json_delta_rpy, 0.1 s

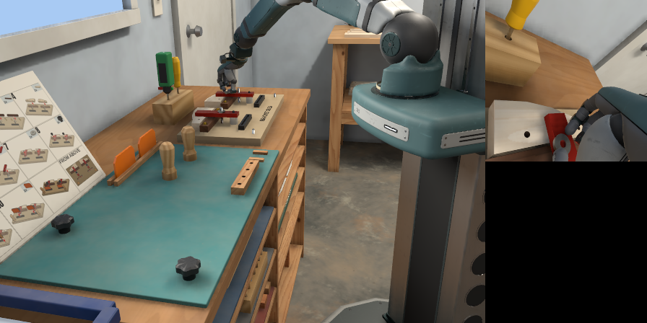R 289 -726 858, 0 0 -100, 27 -96 0, 12, tips 17 27 106, 18 65 107, 7 43 74. Base. Camera 671 857 1284, -24 -89 -39, -96 27 -3

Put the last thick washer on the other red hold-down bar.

{"arm": {"grip": 0.06, "thumb": {"thumb_x": 0.6, "thumb_y": 2.8, "thumb_z": 0.1}, "index": {"index_x": 0.7, "index_y": -4.0, "index_z": 0.1}}}
